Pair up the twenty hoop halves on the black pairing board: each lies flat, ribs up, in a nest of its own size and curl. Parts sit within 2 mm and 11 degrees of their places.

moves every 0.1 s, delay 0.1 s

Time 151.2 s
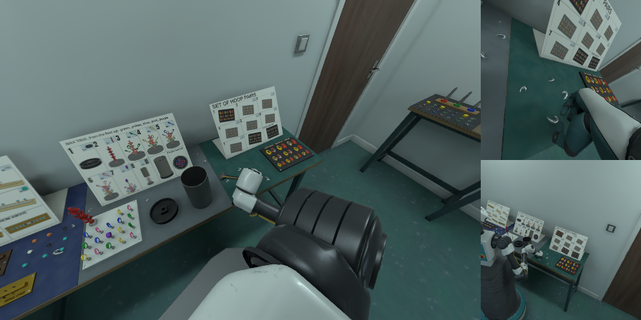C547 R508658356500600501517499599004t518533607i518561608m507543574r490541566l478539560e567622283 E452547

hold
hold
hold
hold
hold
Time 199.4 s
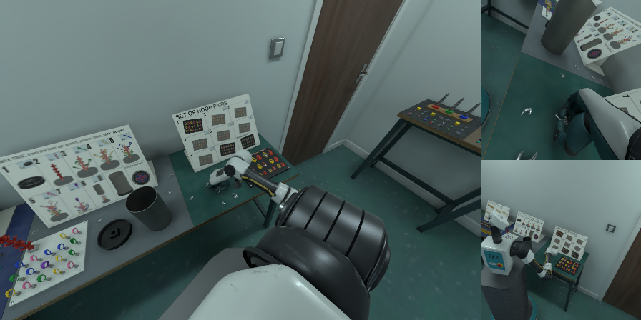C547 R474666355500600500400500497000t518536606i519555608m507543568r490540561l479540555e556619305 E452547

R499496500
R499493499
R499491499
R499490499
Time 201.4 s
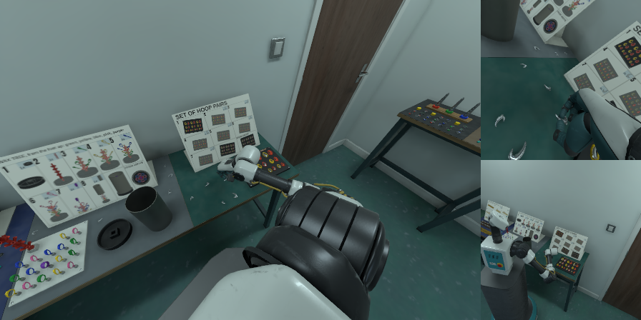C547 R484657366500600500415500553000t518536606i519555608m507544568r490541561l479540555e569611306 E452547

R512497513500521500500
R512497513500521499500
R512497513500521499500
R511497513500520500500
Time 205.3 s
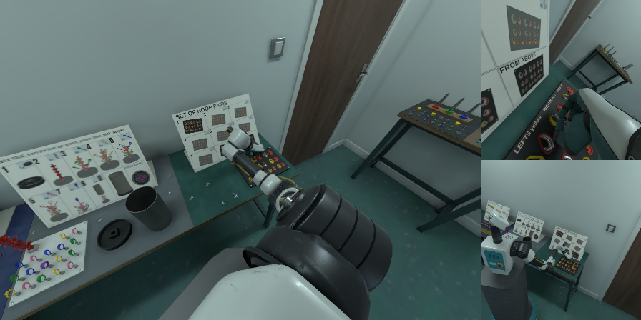C547 R517657402500600500581500559000t518536606i519555608m507544568r490541561l479540555e537617316 E452547

hold
R501503498
R502508497500501500500
R502510497
R501508497
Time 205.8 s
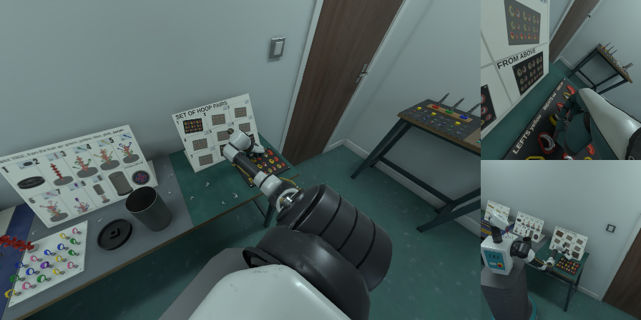C547 R518659401500600500581500559000t518536606i519555608m507544568r490541561l479540555e537618316 E452547

R500506498
R500504498
hold
R500499499
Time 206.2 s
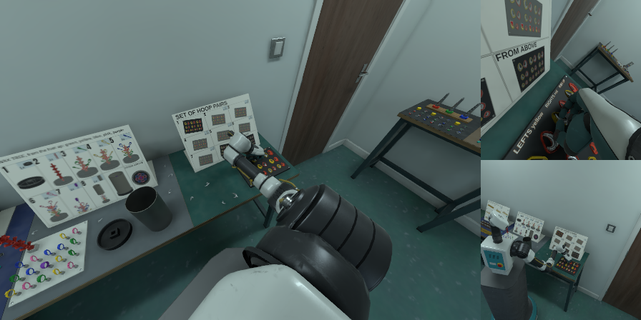C547 R518662401500600500581500558000t518536606i519555608m507544568r490541561l479540555e537619315 E452547

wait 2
Rt500501499i500499499
Rt500499500i500499500
Rt500498500i500502500
Rt500495501i499504500
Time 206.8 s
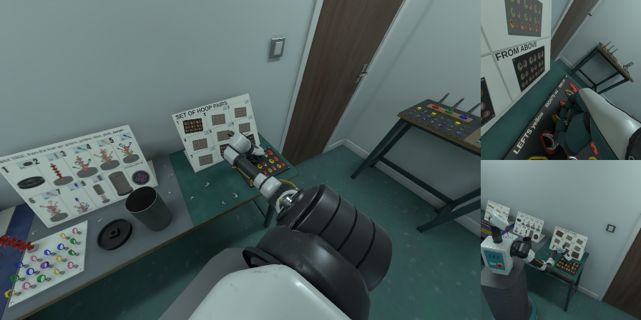C547 R518662401500600500581500558000t518536606i519555608m507544568r490541561l479540555e537619315 E452547

Rt500496500
Rt500499500i499505500m500500501r500500501l500500501
R500499499i499504500
hold
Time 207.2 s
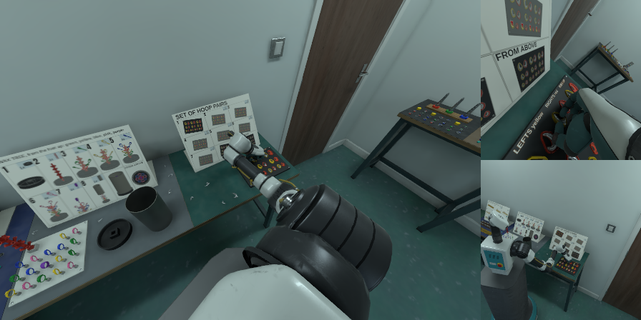C547 R518662401500600500581500558005t517532606i518559608m507544568r490541561l478541555e537619315 E452547

Ri500501500
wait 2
R499496499
R499493499i500500501
R499488499m500500501r500500501l500499501
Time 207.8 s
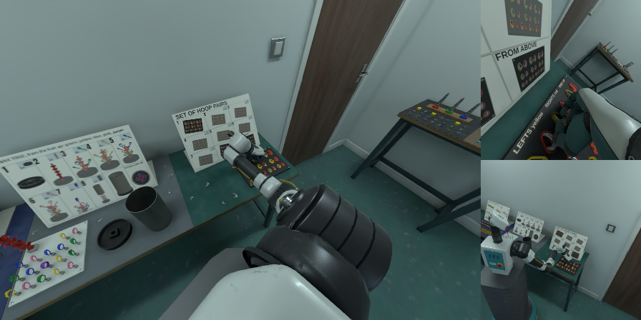C547 R518662401500600500581500558004t517533606i518561607m507544569r490541562l478540556e537619315 E452547

R500484499501499500500m500499503r500500502l500499502
R499479498500496500500m500499504l501499503
R496474498500492500500m499500504r500500502l500500502
R489466496500487500500r500500502
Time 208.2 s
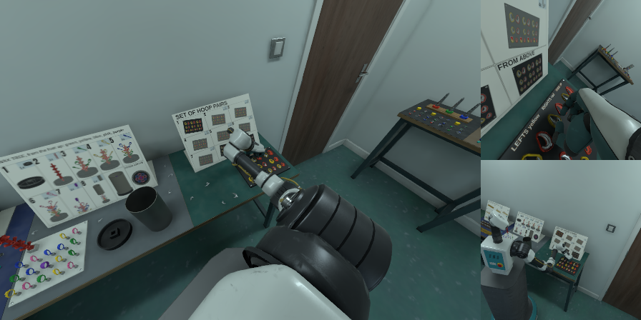C547 R517656401500600500579500561004t517533606i518561608m507543572r491541564l479539558e539618316 E452547

R480462493500484500500l500500501
R469462490500481500500m500500501
R460468487499480499500
R453476485499479499500
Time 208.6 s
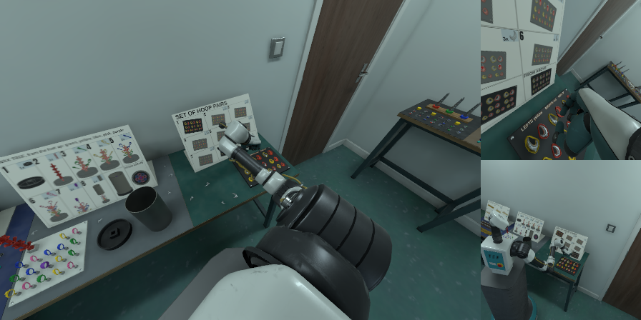C547 R508642398500600500563500578004t517533606i518561608m506543574r491541565l478539559e541616317 E452547

R449482484499479500500
R448488484500480500500
R448491484500480500500
R448494484500479499500
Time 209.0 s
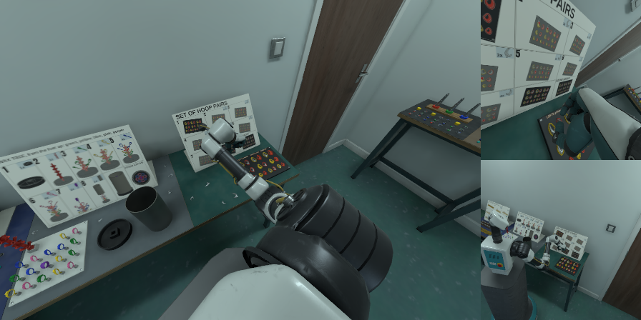C547 R488635392501600500538500593004t517533606i518561608m506543574r491541565l478539559e527621313 E452547

R448495484500479499500
R448496484500480500500
R447496484500480501500
R447495485500480501500
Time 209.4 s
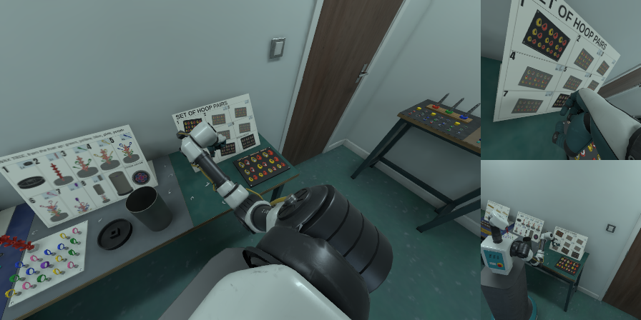C547 R467634386502600500510500600004t517533606i518561608m506543574r491541565l478539559e509623307 E452547

R447495485500479500500
R448495486500479500500
R447495487500479501500
R447494488500480501500
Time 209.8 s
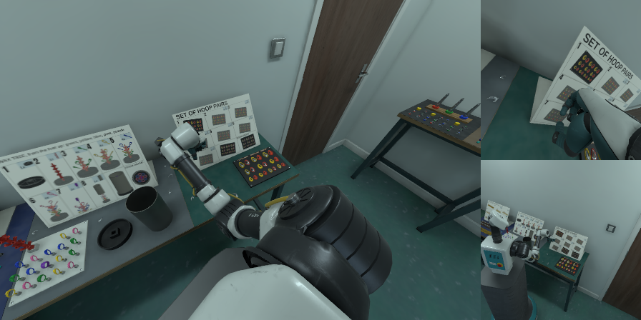C547 R446633381503600500481500598004t517533606i518561608m506543574r491541565l478539559e495621301 E452547

R447495489500480501500
R447500491500480502500
R449507492500479502500
R456520493500479501500
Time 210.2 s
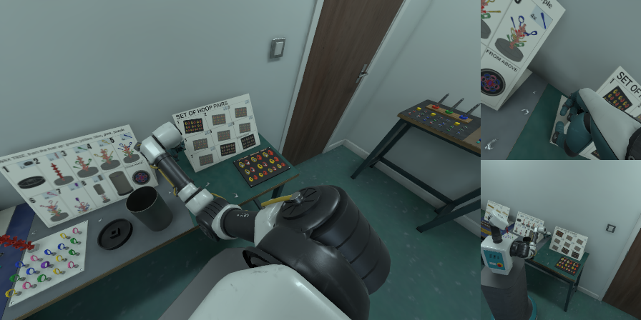C547 R427632378502600500457500590004t517533606i518561608m506543574r491541565l478539559e482615299 E452547

R464532494500480501500
R476541496500481501500
R485543497500482502500
R494538498500485501500
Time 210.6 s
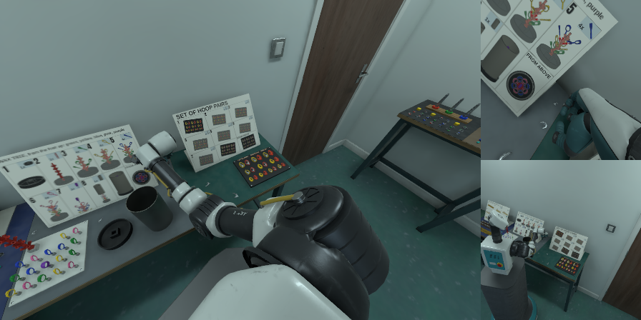C547 R411644376501600500433501574004t517533606i518561608m506543574r491541565l478539559e478612300 E452547

R499530498500489501500
R501519499500493501500
R501511499500496501500
R500503499
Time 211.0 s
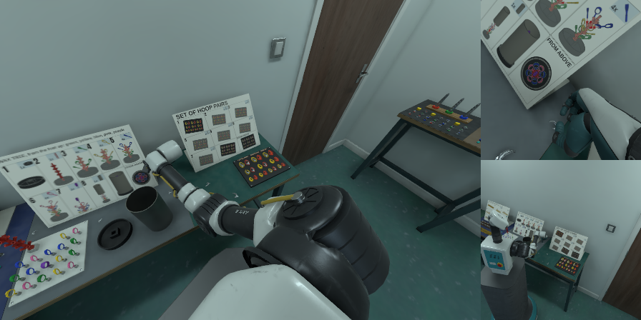C547 R409657375500600500421500562004t517533606i518561608m506543574r491541565l478539559e481613301 E452547

hold
hold
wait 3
R500505500500498500500
R499512502500495499500
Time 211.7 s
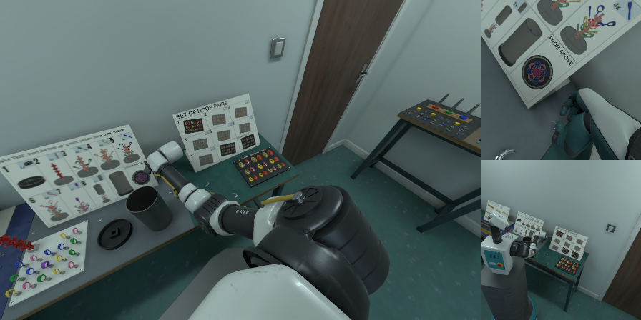C547 R409658376500600500421500561004t517533606i518561608m506543574r491541565l478539559e481613301 E452547

R499514503500495499500
R499512502500496500500
R500509500
R500507499501498500500
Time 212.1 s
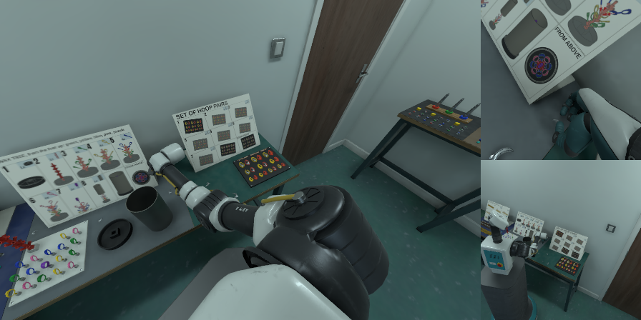C547 R409664377501600500417501556004t517533606i518561608m506543574r491541565l478539559e481611304 E452547

R500505498
R500502499
R500500499
hold
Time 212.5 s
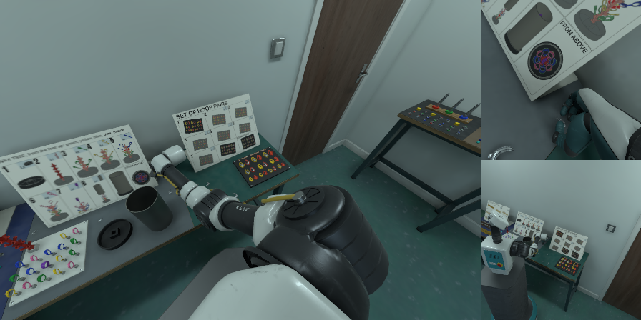C547 R409666377501600500416500554004t518533606i518561608m506543574r491541565l478539559e480611304 E452547

hold
hold
Rt500505500i500495500
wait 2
R501500498i501495500
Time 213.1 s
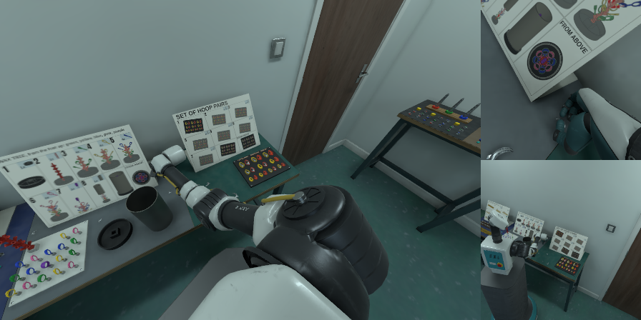C547 R409666377500600500416500554000t518537606i518557608m506543574r491541565l478539559e480611304 E452547

Ri501495500
Rt500501500i501495500
Rt500502500
Rt500500499i500498499
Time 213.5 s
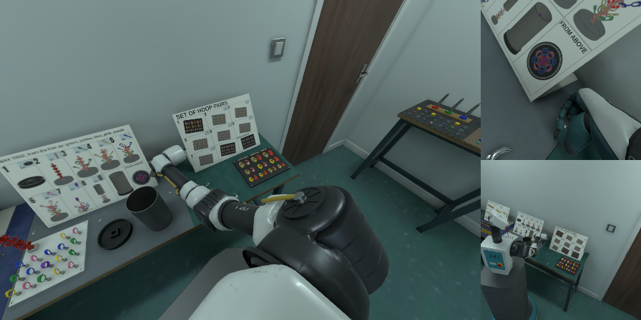C547 R409666377500600501416500554000t518538606i519554608m506543574r491541565l478539559e480611304 E452547

Rt500502498i500497497m500500497r500500498l500500498
Rr499500497l501500497
Rt501504498i501496498m500500497
Rm500500497r500500497l501501498
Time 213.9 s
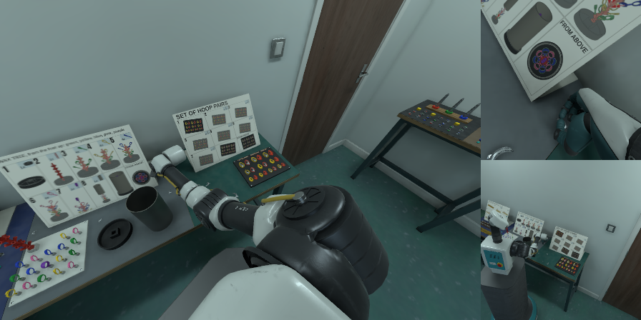C547 R409666377500600500416500554000t517537606i519554607m506544572r490541564l479539558e480611304 E452547

Rm500500497r500500497l500500498
Ri500496499m500500497l500500498
hold
Rm500500497r500501498l500501498
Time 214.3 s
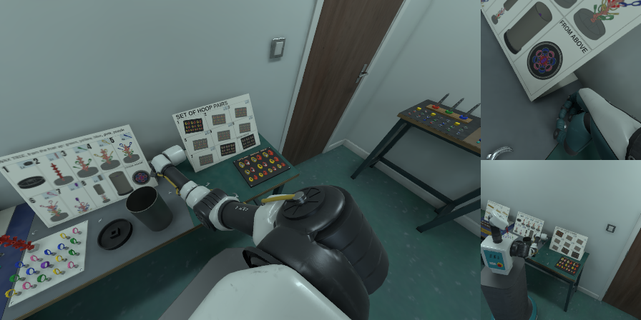C547 R409666377500600500416500554000t518537606i519553608m506544568r490540560l479540555e480611304 E452547

R501498498
R501497498
R500494499
R500491499
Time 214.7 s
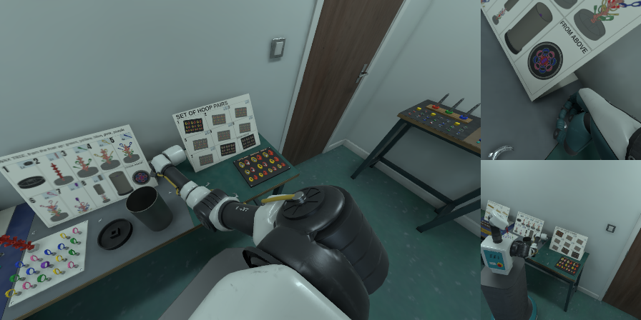C547 R409666377501600500416501554000t518538606i519553608m506544566r490541559l478541553e481611304 E452547

R499488499
R500488498
hold
R500495499
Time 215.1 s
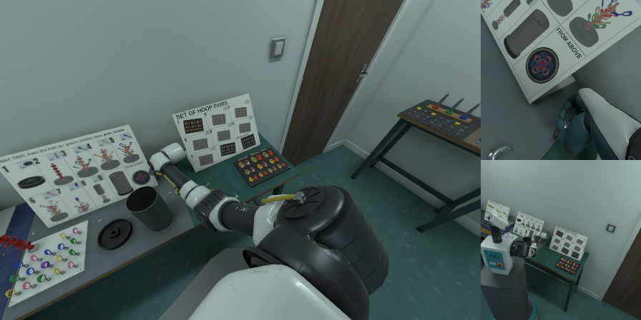C547 R409662377501600500416500554000t518538606i519553608m506544565r490541559l478541553e481611304 E452547

hold
hold
hold
R501491499500503500500
